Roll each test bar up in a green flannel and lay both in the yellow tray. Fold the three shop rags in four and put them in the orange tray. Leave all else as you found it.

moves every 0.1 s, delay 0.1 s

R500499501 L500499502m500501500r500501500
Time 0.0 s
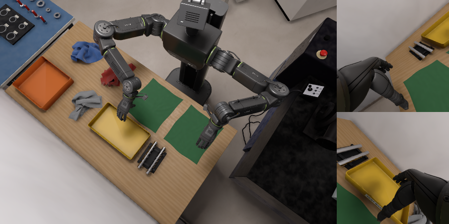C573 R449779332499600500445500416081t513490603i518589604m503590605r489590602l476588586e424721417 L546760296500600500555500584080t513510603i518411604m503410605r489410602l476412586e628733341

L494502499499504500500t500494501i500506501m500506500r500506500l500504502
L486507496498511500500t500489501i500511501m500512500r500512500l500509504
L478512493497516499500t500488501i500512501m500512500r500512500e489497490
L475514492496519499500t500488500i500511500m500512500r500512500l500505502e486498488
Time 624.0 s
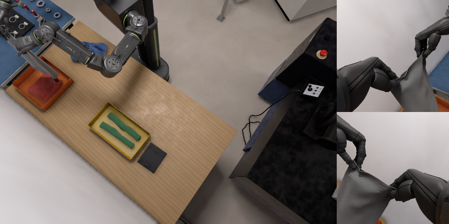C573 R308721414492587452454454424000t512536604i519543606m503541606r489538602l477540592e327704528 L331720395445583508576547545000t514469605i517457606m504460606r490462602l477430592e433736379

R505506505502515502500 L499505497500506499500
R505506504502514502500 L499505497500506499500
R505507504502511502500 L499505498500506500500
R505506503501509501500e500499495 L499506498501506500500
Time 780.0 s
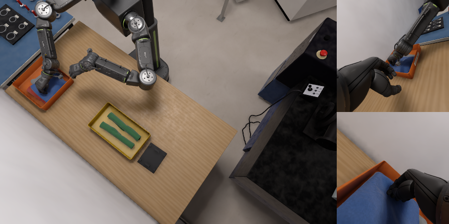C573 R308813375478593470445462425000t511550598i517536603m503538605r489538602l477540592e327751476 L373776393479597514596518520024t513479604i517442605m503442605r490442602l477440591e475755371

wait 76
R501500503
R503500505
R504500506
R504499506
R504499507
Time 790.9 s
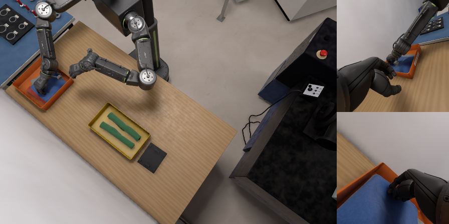C573 R308811374478593470445462425000t511549600i517538602m503538604r489539602l476541592e328751475 L373776393479597514596518520024t513479604i517442605m503442605r490442602l477440591e476755371

Ri501485492
Ri500485492m501494497
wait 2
Rt507522484i498485492m501495498
Ri498484491
Ri498484491
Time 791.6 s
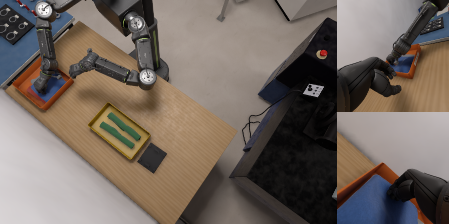C573 R308811374478593470445462425000t511549599i517537603m504533601r489538602l477540592e328751475 L373776393479597514596518520024t513479604i517442605m503442605r490442602l477440591e476755371

Rt507522484
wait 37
Rt507521485
hold
hold
hold
hold
hold
hold
hold
hold
hold
hold
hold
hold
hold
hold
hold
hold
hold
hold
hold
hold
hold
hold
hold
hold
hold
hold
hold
R500498502
R501492503t506516489i498488493m501498498r500503501l499502500
R501485504t503496501i500503500m499510502r500507501l498510501
R501480505t502474506i501519503m498523504r499516501l499520501
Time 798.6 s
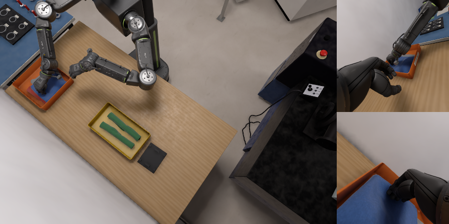C573 R308810374478593470445462425000t511551598i518537603m504534602r489539602l476541592e327749476 L373776392479597514596518520024t513479604i517442605m503442605r490442602l477440591e476755371

R501478507501500499500t502468506i501520502m499525504r499519500l501520500
R500479513503500497500i501516502m499520505r500515500l502513499
R499480519506500495500t499468508i501518503m499518506
R498482524508500494500t499469508i502520504r501504500l501502499e494474513
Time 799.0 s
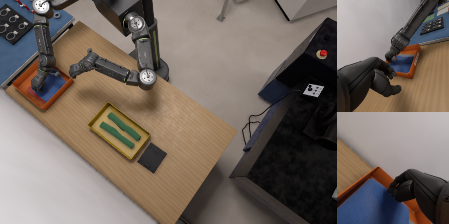C573 R308803377479594472444465425000t513548596i518542601m504538598r489559603l476561592e325743479 L373776392479597514596518520024t513479604i517442605m503442605r490442602l477440591e476755371

R497482526509500493500t498469508i502520505
R497482526510500493500m499517507
R497483526510500493500t498469507i502519505
R499487526509500493500t499484502i499507501m500513503
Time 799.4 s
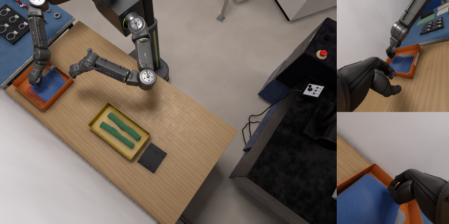C573 R307797385486597482442477422017t512526603i520559606m503552603r489561603l477563592e323735485 L373776393479597514596518520024t513479604i517442605m503442605r490442602l477440591e476755371

R501491527508500493500
R502494528508499494500i499500500
R503495528508499494500t501500501i499499500
R503495527508500494500
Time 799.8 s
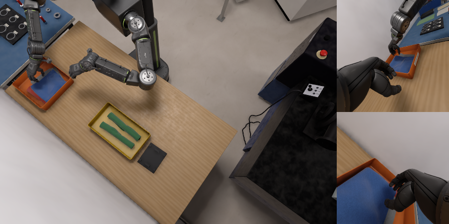C573 R307794395494599491441489420032t511517603i519562606m503561605r489561603l477563592e320731492 L373776393479597514596518520024t513479604i517442605m503442605r490442602l477440591e476755371

R503495527508500494500i499499499
R503496527508500494500t501501501e497491514
R502496526508500495500
R502497519506500496500
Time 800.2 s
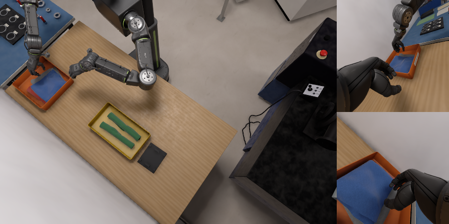C573 R308793403500600499441499419031t512517604i518560606m503561605r489561603l477563592e319729496 L373776393479597514596518520024t513479604i517442605m503442605r490442602l477440591e475755371

hold
hold
hold
hold
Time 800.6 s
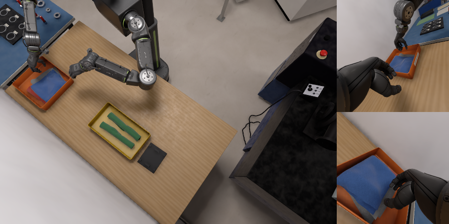C573 R309792408503600504441505420030t513518605i518561605m503561605r489561603l477563592e319727498 L373776393479597514596518520024t513479604i517442605m503442605r490442602l477440591e476755371

L499500502 B500500501
L497500503500501500500 B500500504
L494500505500502500500 B500500508
L491499507500503500500 B500500512
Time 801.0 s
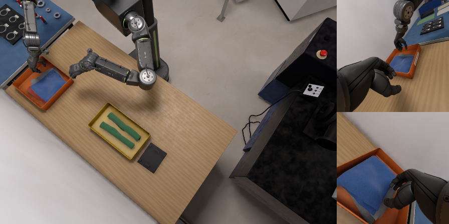C573 R310792406503600504442505419030t513518605i518561605m503561605r489561603l477563592e319727497 L374776392479597514596518520024t513479604i517442605m503442605r490442602l477440591e476755371

L488499509500503500500 B500500515
L485499511500504500500 B500500518
L483499513500505500500 B500500520
L482499513500505500500 B500500520
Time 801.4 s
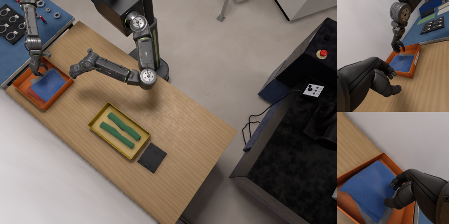C573 R315792399503600505446506416030t513518605i518561605m503561605r489561603l477563592e319727490 L374776392480597514596517520024t513479604i517442605m503442605r490442602l477440591e476756372

L482499513500505500500 B500500520
L483499512500505501500 B500500519
L485499511500504501500 B500500518
L487500510500504501500 B500500515
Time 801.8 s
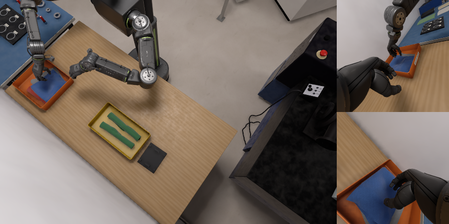C573 R321792392503600505451506413030t513518605i518561605m503561605r489561603l477563592e319727484 L374776392480597514596517520024t513479604i517442605m503442605r490442602l477440591e476757374

L489500508500503500500 B500500512
L492499507 B500500508
L496499504499501500500
hold
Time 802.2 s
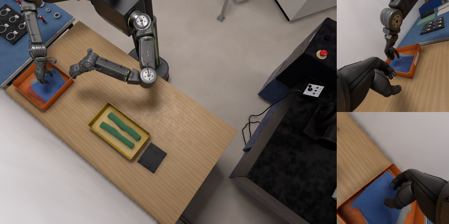C573 R323792389503600505453506412030t513518605i518561605m503561605r489561603l477563592e320727481 L374776392480597514596517520024t513479604i517442605m503442605r490442602l477440591e476757374

hold
hold
R492503492500503500500t500499500i500502500m500501500r500501500l500502500
R483506482500506500500t500493500i500507500m500507500r500507500l500506500
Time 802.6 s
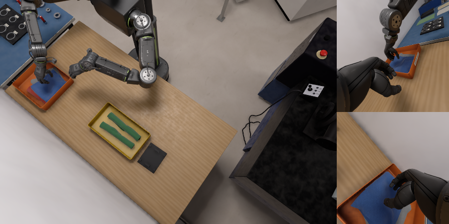C573 R323792389503600505453505412030t513518605i518561605m503561605r489561603l477563592e320727481 L373776393480597513596518520024t513479604i517442605m503442605r490442602l477440591e476757374

R476509475500508500500
R474509473499509501500l500505500
R474509473499509501500
R475509475499509501500
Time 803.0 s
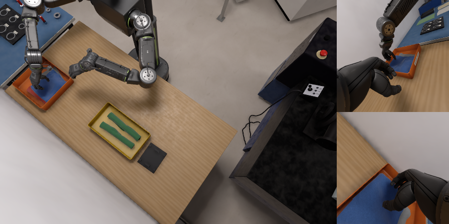C573 R314796379503600505444506417044t512511605i518567605m503568605r489568603l477570592e324733471 L373776392480597513596518520024t513479604i517442605m503442605r490442602l477440591e476757374

R480511480
R486513486
R489514490
R491515491
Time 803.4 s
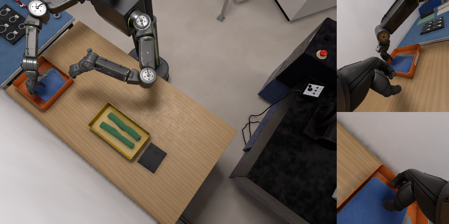C573 R308800373504600505440506420044t512511605i518567605m503568605r489568603l477570592e328740464 L373776392480597513596518520024t513479604i517442605m503442605r490442602l477440591e476757374

R491515492
R492514492
R495510495
R498505498
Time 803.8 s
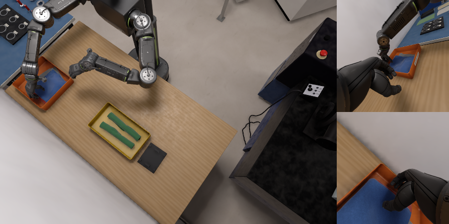C573 R305805370503600504440506420044t512511605i518567605m503568605r489568603l477570592e330744461 L373776393480597513596518520024t513479604i517442605m503442605r490442602l477440591e476757374

hold
R500499502
hold
hold
R500504500
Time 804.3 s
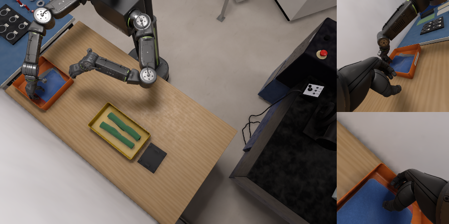C573 R304805370503600504440505420044t512511605i518567605m503568605r489568603l477570592e331746460 L373776393480597513596518520024t513479604i517442605m503442605r490442602l477440591e476757374

R499508499
R499510499
R500508500
R501507502
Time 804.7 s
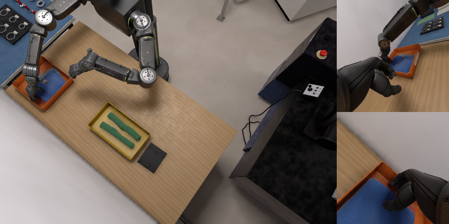C573 R304808369503600504440505420044t512511605i518567605m503568605r489568603l477570592e332748459 L373776392480597513596518520024t513479604i517442605m503442605r490442602l477440591e476757374

R501506503
R501506503
R501505502e504502496 Le499502500
hold
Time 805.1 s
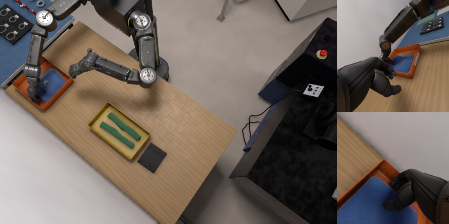C573 R304811369503600504440505420044t512511605i518567605m503568605r489568603l477570592e332749459 L373776393479597513596518520024t513479604i517442605m503442605r490442602l477440591e476757374

R501501501
hold
hold
hold
Rt500504500i500497500m500497500r500497500l500497500
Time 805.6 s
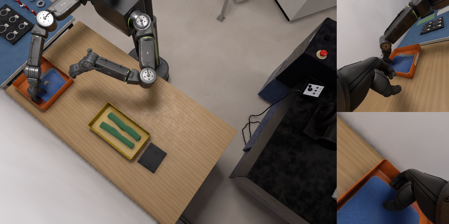C573 R304811369503600504440505420044t512511605i518567605m503568605r489568603l477570592e333749458 L373776393480597513596518520024t513479604i517442605m503442605r490442602l477440591e476757374

Rt500506500i500495500m500495500r500495500l500495500
Rt500506500i500495500r500495500l500495500
Rt500505500i500495500m500495500r500494500l500495500
Rt500505500i500495500m500495500r500494500l500495500
Rt500504500i500494500m500495500r500494500l500495500
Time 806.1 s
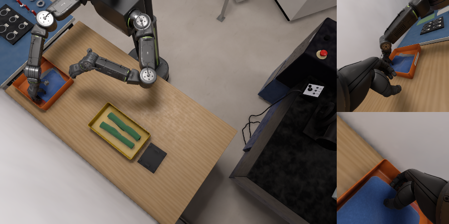C573 R304811369503600504440505420031t513518605i518561605m503562605r489561603l477563592e333749458 L373776393480597513596518520024t513479604i517442605m503442605r490442602l477440591e476757374

Rt500505500i500494500m500495500r500494500l500495500
Rt500505500i500494500m500495500r500494499l500495500
Rt500505500i500494500m500495500r500494499l500495500
Rt500505500i500494500m500495500r500494500l500495500
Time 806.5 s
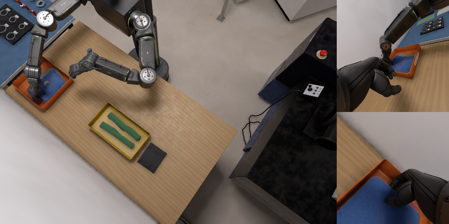C573 R304811369503600504440505420019t513523605i518554606m503556605r489554602l477557592e333749458 L373776393479597513596518520024t513479604i517442605m503442605r490442602l477440591e476757374

Rt500506500i500494500m500495500l500495500
Rt500506499i500493499m500495500r500495500l500495500
Rt500507499i499493499m500495500r500494500l500495500
Rt500507499i499492499m500495500r500494500l500495500
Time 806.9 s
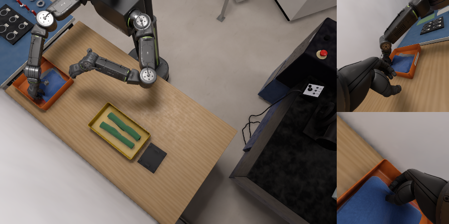C573 R304811369503600504440505420009t512527605i518549606m503550605r489548602l477551592e333749458 L373776393479597513596518520024t513479604i517442605m503442605r490442602l477440591e476757374

Rm500495500r500494500l500495500
Rt501506500i500493499m500494500r500494500l500495500
Rt501502500i500493498m501493500r500495500l500495500
Ri500493498m501493499l501495500
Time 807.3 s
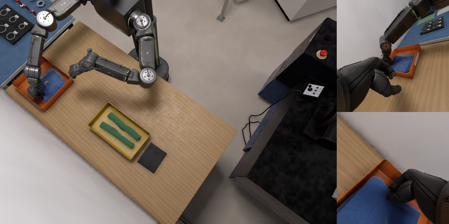C573 R304811369503600504440505420004t511529606i518545606m503545607r489541603l476545592e333749458 L373776393479597513596518520024t513479604i517442605m503442605r490442602l477440591e476757374

Rt502509498i499495499m501497498l501496500
Rt503516496i499495498m500497498
Rt503520494i499492497m500497497
Rt504520494
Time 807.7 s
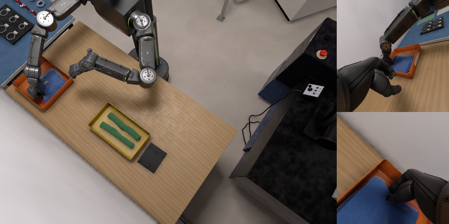C573 R304811369503600504440505420002t510528606i518542605m504542606r489539603l477540592e333749458 L373776393479597513596518520024t513479604i517442605m503442605r490442602l477440591e476757374

Rm500496498
hold
Rr501498499
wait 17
R500497502
R500494501
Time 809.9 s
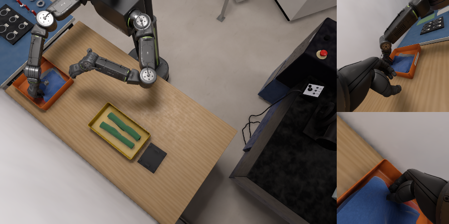C573 R304811369503600504440505420001t510529606i518542605m503542606r489540603l477540592e333749458 L373776393480597513596518520024t513479604i517442605m503442605r490442602l477440591e476757374

R500492501
R500491501
R500491501
R500492501
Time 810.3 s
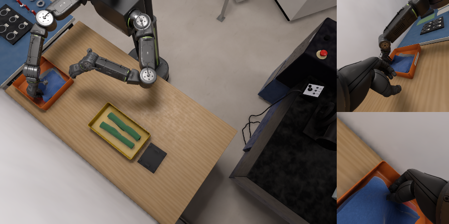C573 R304809369503600504440505420001t510529606i518542605m503542606r489540603l477540592e333748458 L373776393479597513596518520024t513479604i517442605m503442605r490442602l477440591e476757374

R501494501
hold
hold
hold
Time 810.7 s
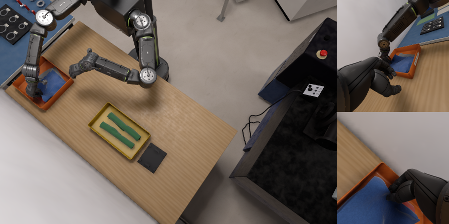C573 R304807369503600504440505420001t510529606i518542605m503542606r489540603l477540592e333747458 L373776393480597513596518520024t513479604i517442605m503442605r490442602l477440591e476757374

R499499501
R498499499499501501500
R498499498498500501500
R499499498498500502500
R499499498498500502500
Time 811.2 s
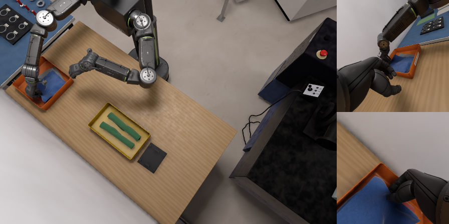C573 R303807368502600503439504421001t510529606i518542605m503542606r489540603l477540592e333748458 L373776393480597513596518520024t513479604i517442605m503442605r490442602l477440591e476757374

R499499499498500502500
R498499499498500501500
R498499498497500501500
R498499498
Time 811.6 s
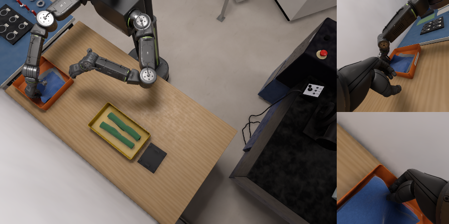C573 R302807367500600501440501420001t510529606i518542605m503542606r489540603l477540592e334748457 L373776393479597513596518520024t513479604i517442605m503442605r490442602l477440591e476757374

R498499498498500502500
R498499499498500502500
R498499499498500502500
hold
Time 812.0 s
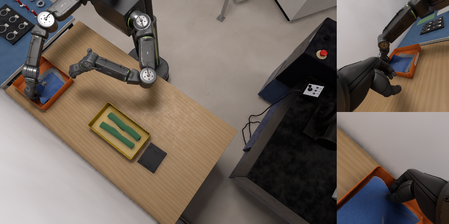C573 R301807365498600498440498420001t510529606i518542605m503542606r489540603l477540592e334749457 L373776392479597513596518520024t513479604i517442605m503442605r490442602l477440591e476757374

hold
R501499501
hold
hold
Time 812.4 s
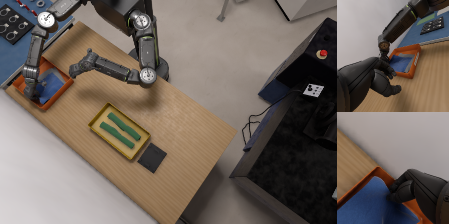C573 R301807365498600497440497420001t510529606i518542605m503542606r489540603l477540592e335749457 L373776393480597513596518520024t513479604i517442605m503442605r490442602l477440591e476757374

hold
hold
hold
R502498502
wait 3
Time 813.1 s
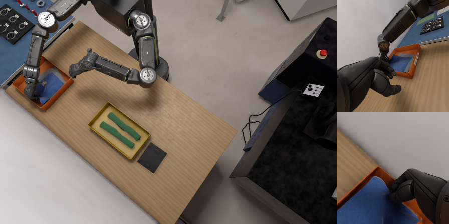C573 R301807365498600497440497420001t510529606i518542605m503542606r489540603l477540592e335749457 L373776393479597513596518520024t513479604i517442605m503442605r490442602l477440591e476757374

hold
R501499503499500500500
R501499503498500501500t503513496i499497499m501500499r500503499l499504501
Rt502502498i500507501m500508500r500510500l498513501
R501499503498500502500t502494499i499514500m500510499r500513500l499516500
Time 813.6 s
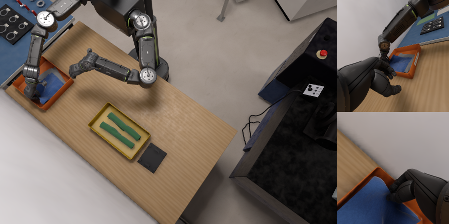C573 R301807365497600496440495420001t511530605i518544606m503545606r489544603l476544593e333748458 L373776393479597513596518520024t513479604i517442605m503442605r490442602l477440591e476757374

R501498502t502491499i500514499m500513499r500513499l501513499
R501498502498500501500i500513499m500509500r500509499
R501498502498500501500t500496500i500505499m500505500l501504499
R501497503498500501500t500499500l500502500
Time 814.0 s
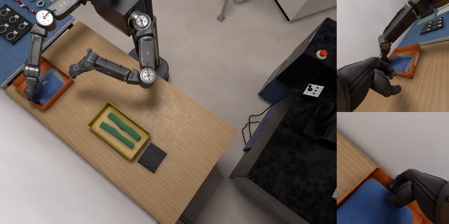C573 R301807365496600494440492421023t512522604i518558606m503557605r489557602l477557592e332747459 L373776392479597513596518520024t513479604i517442605m503442605r490442602l477440591e476757374

R501492503
R501486504499500501500i500499500
R501481504499500501500
R501479507499500501500
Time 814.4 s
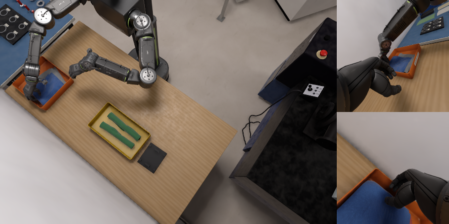C573 R301804365495600493440491421023t513522604i518557605m503557605r489557602l477559592e331746460 L373776393480597513596518520024t513479604i517442605m503442605r490442602l477440591e476757374

R500479518e487480516
R499480529501500499500e482475526
R498480538502500498500
R498480542503500498500
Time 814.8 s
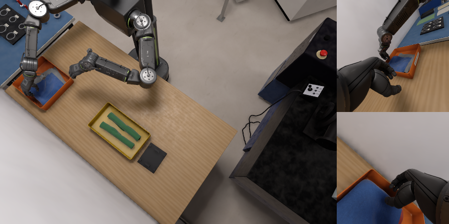C573 R301797371494600492440490421023t513522604i518557605m503557605r489557602l477559592e327738466 L373776392479597513596518520024t513479604i517442605m503442605r490442602l477440591e476757374

R498480543503500498500
R498481543503500498500
R500485543503500497500
R502490545504499496500e487487537
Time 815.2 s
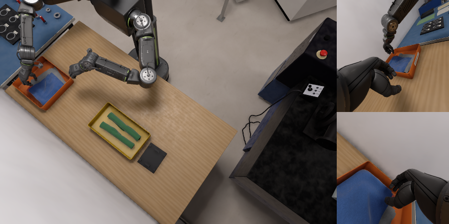C573 R300790386496600495440493421023t513522604i518557605m503557605r489557602l477559592e320731479 L373776393479597513596518520024t513479604i517442605m503442605r490442602l477440591e476757374

R504493546505499496500
R505494547506499496500
R505495546506499496500
R505495544505499496500
